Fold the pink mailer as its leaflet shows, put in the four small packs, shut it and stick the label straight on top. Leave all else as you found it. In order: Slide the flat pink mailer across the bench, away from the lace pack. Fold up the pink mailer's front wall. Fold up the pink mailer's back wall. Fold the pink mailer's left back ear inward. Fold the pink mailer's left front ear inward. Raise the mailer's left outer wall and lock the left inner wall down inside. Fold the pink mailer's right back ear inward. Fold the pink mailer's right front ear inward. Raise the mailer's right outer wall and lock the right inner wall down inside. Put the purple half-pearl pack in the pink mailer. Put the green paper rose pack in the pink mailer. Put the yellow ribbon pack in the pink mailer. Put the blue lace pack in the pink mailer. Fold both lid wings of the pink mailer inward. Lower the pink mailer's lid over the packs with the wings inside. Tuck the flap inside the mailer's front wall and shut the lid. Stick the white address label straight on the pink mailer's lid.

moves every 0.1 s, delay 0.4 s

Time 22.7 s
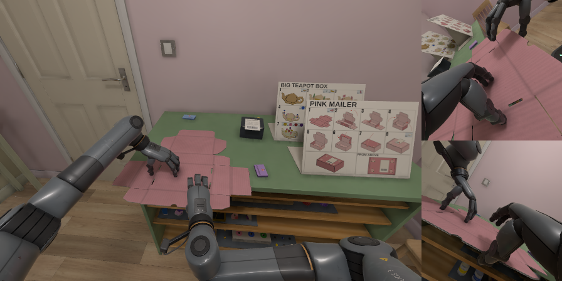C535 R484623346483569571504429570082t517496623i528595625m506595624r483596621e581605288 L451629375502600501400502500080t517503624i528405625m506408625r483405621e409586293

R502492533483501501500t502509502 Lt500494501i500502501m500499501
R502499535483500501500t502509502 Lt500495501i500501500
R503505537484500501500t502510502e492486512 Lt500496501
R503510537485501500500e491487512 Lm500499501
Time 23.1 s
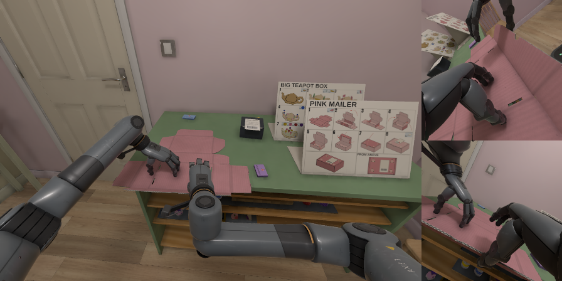C535 R484613355481583552504448585084t516495623i528595625m506595624r483596621e581600292 L451629375501600501400501499079t517503623i528406625m506407624r483405621e409585293

R502511530489501500500t502510501e491491509 Lt500497500
R501508516 Li500499500
R499502497498501500500t502508501 Lt500497500
R497496476496501500500
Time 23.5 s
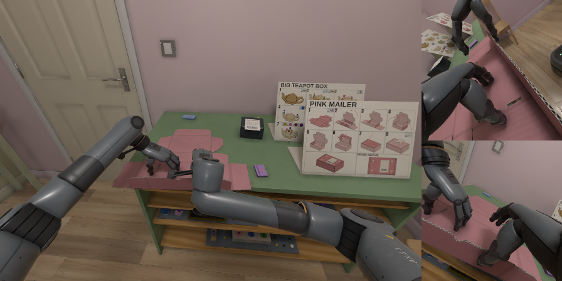C535 R485613368480593530505471595082t516496623i528595625m506595624r483596621e578595297 L451629375501600501400501499080t517503624i528406625m506407624r483405621e409586293

R498488467494500501500 Lm500499501
R501481472492500501500t501503500
R513482485491500504500t500501500 L498508498
R531490502493499508500t499496499e530499487 L498496499498500502500
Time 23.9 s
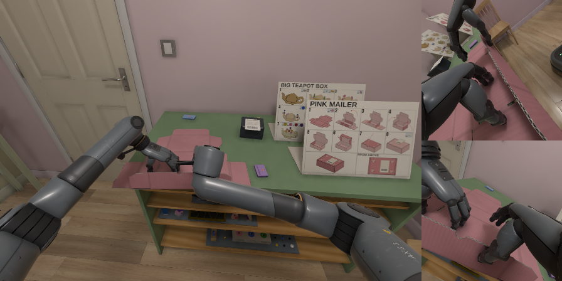C535 R485614369480596521505479598077t517501624i528595625m506595624r483596621e576592299 L451629375502600501400502499081t517504623i528406625m506407624r483405621e409586293

R545497513495499511500t498494499e541500478 L501490498499496503500
R549498514496499512500e540501473 L507491496500489502500t500500501
R549498513496499512500t499497500e536500472 L509495492500484501500t500501500
R548498514496500512500t500498500e533498472 L509498493500481500500m500499500
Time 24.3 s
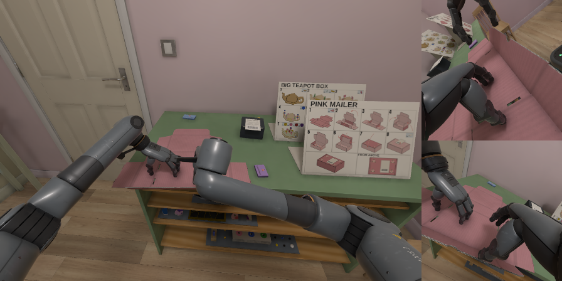C535 R489606358474596511505490599073t518505624i528595625m506595624r483596621e580593297 L451629374501600500400501499080t517502623i528406625m506405624r483405621e410585292

R546500517496500512500 L510501494500481499500
R541502520497499512500 L511501495501482499500
R532503522497501512500 L512500495501482499500
R521505523496504513500 L512500495500481499500
